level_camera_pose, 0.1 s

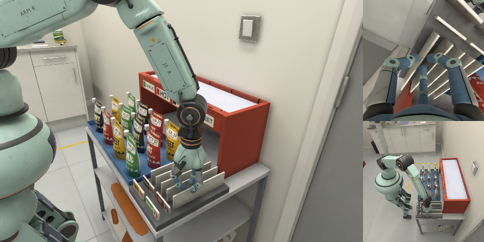R 33 485 545, 0 100 0, -57 0 82, 21, tips 0 -18 146, 16 9 146, -16 9 147. Base. Camera 571, 1 44 90, 100 -2 0
R508621386500600500443500582021t500500500i500500500m500500500 B500500500

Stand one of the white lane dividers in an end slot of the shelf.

R509625386500600500443500582021
